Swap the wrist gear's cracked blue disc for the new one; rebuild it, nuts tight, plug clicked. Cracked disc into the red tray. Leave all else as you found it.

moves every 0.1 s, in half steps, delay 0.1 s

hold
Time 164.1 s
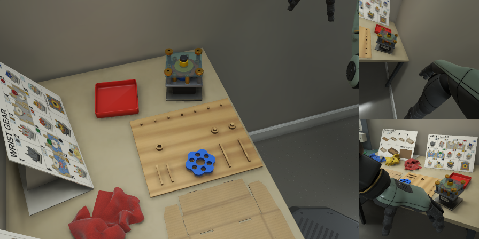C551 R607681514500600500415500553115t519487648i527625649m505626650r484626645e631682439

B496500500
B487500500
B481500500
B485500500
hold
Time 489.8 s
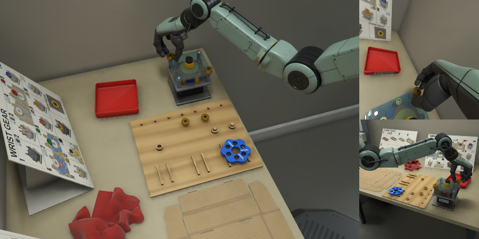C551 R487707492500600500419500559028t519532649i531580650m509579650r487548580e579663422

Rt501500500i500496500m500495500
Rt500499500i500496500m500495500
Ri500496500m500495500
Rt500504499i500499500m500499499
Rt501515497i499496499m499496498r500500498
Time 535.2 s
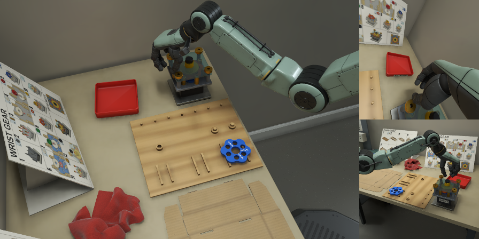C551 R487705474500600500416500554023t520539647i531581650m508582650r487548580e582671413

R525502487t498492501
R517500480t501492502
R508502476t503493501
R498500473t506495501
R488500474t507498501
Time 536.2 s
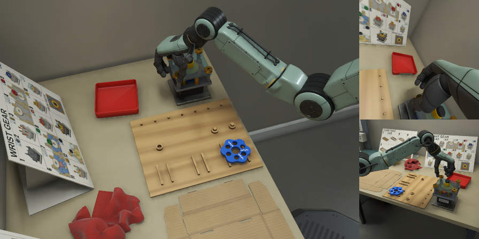C551 R488706466500600500416500554039t522523650i531581650m508582650r487548580e584673409

R490498527t497510499
R499498532t494508498
R512500531t492505499
R522500525t490501499
R528502512t490496500
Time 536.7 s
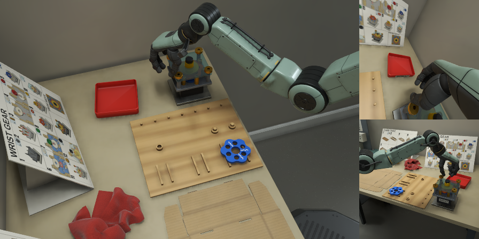C551 R485706472500600500416500554024t525538647i531581650m508582650r487548580e581670412

R531504500t492492501
R528504489t495490502
R521502482t499488502
R510502476t502489502
R501502472t505491502
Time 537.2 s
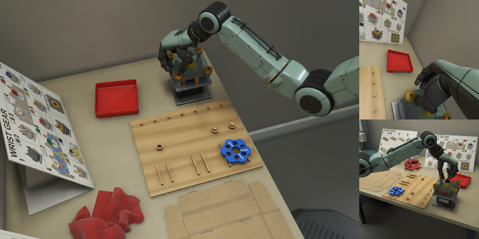C551 R492706472500600500416500554027t513535647i531581650m508582650r487548580e586674411

R489502472t507494502
R480502476t508499501
R475500487t506503500
R474500500t504506500
R477500511t502508499
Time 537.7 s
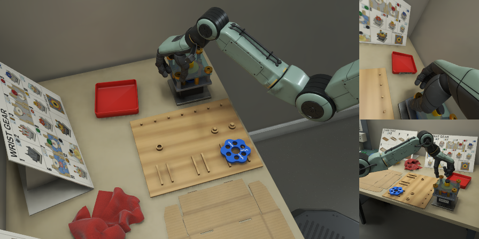C551 R489706466500600500416500554040t520522650i531581650m508582650r487548580e585674408

R481498519t500509499
R489498526t498510498
R497500531t495509498
R510500530t492508498
R521500527t489505499
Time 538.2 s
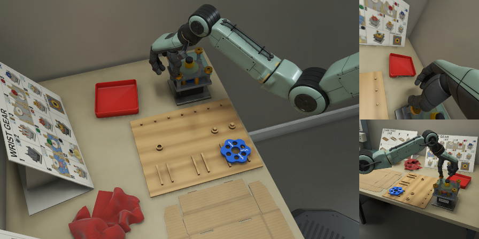C551 R484706470500600500416500554032t528530649i531581650m508582650r487548580e581671411

R529500518t489499500
R533504504t491495501
R528504489t494492502
R522504480t498490502
R512502477t501491502
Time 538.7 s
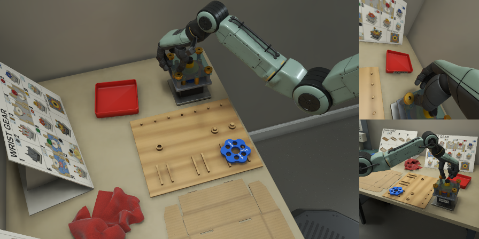C551 R491706473500600500416500554025t514537647i531581650m508582650r487548580e585673412

R504502474t504491502
R492502471t507494501
R481502474t508497501
R475500484t508502500
R473498498t507506500
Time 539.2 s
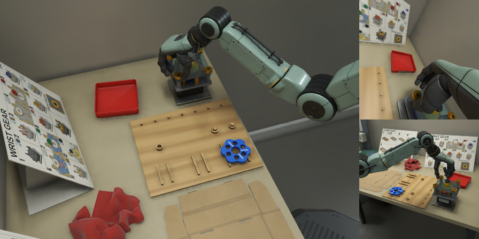C551 R491707467500600500416500554039t516523649i531581650m508582650r487548580e586675408

R475500510t504507499
R479500518t501509499
R487500525t498509498
R496498528t495509498
R510498530t493507499
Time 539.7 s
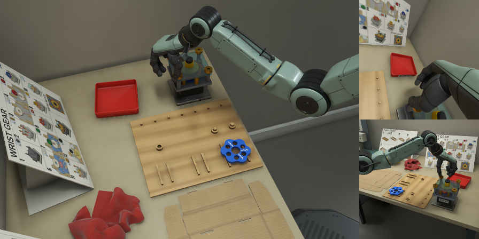C551 R485707468500600500416501554034t527528649i531581650m508582650r487548580e582671410

R518500528t491503500
R526502519t490498500
R531504507t491494501
R521504501t493491501
Rt496489502
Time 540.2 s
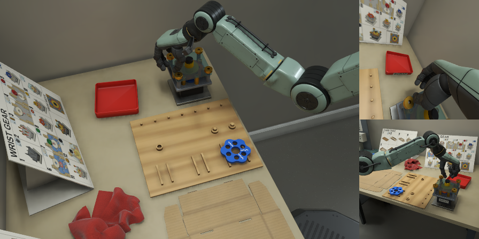C551 R489706474500600500416500554022t518540646i531581650m508582650r487548580e584672412

Rt499489502
Rt502491502
Rt504494501
R501500498t505496501
R502500497t506497501
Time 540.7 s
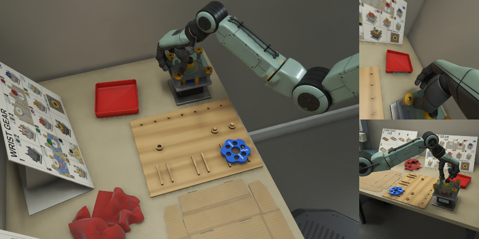C551 R490707474500600500416500554034t514528649i531581650m508582650r487548580e584672412

R509500489t506498501
R516500482t507499501
R511500474t508499500
R502500471t508500500
R490500470t508502500
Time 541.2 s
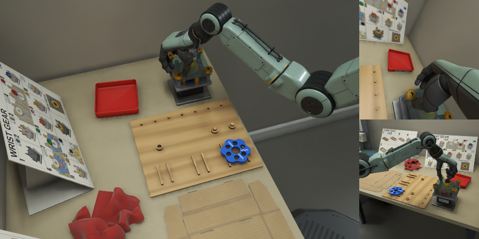C551 R493707471500600500416500554036t516527649i531581650m508582650r487548580e587674410

R480500476t506505500
R473500486t504507499
R472500499t501507499
R475498510t499507499
R480498521t497506499
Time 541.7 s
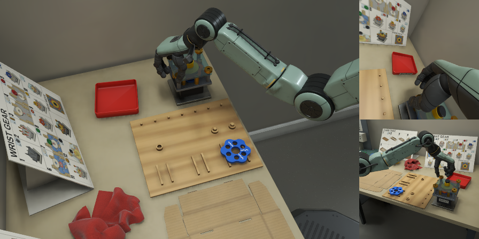C551 R488707466500600500416500554034t525528649i531581650m508582650r487548580e584674408

R490500527t495506499
R501500529t494505499
R514500527t492502499
R524502522t491498500
R530502512t491494501
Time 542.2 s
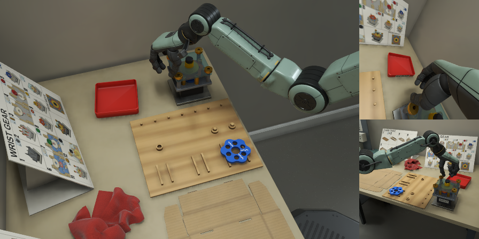C551 R485706472500600500416500554024t525538647i531581650m508582650r487548580e582671412

R533504499t493491502
R527504486t496489502
R521504478t499488502
R511502483t502489502
Rt505492502
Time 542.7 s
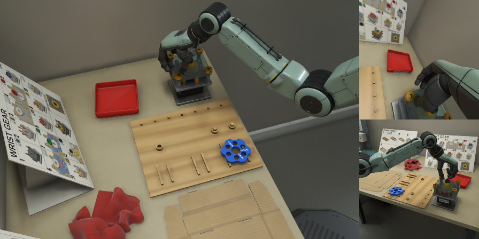C551 R492706472500600500416500554029t513533648i531581650m508582650r487548580e586674410

R500500496t506496501
R501502498t505500500
Rt505502500
R500500500t504504500
R499500497t504505500
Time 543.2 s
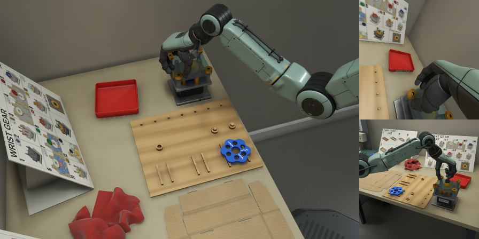C551 R493707471500600500416500554038t517524649i531581650m508582650r487548580e587674410

R496500488t504506499
R492500479t504506499
R484500476t505507499
R477500481t505508499
R472498492t505510499
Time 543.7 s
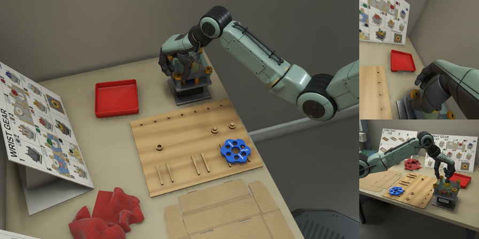C551 R492707468500600500416500554037t518525649i531581650m508582650r487548580e587675408

R470498503t503511498
R474500515t500512498
R482498524
R495498527t496506499
R504500528t494501500
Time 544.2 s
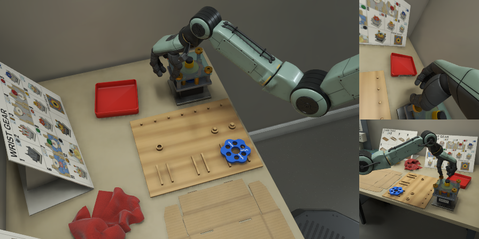C551 R485707468500600500416501554027t526536648i531581650m508582650r487548580e582671410

R514502523t495498500
R522502518t494495501
R526502507t495493501
R528502496t496490502
R527502486t498488502
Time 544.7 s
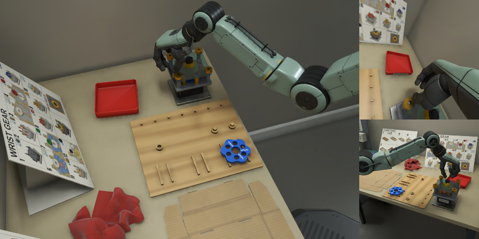C551 R488706474500600500416500554022t519541647i531581650m508582650r487548580e583671412

R520502479t500486503
R511502483t503487502
Rt505491502
Rt505496501
Rt504500500
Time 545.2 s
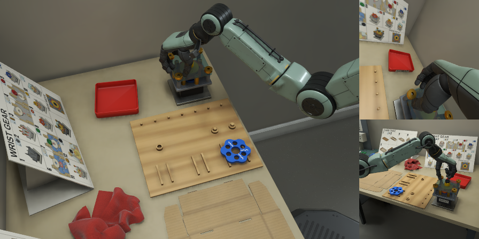C551 R493706471500600500416500554037t517525649i531581650m508582650r487548580e587674410

Rt504503500
R501500498t504504499
R499500497t503506499
R497500489t503506499
R494500480t503507499
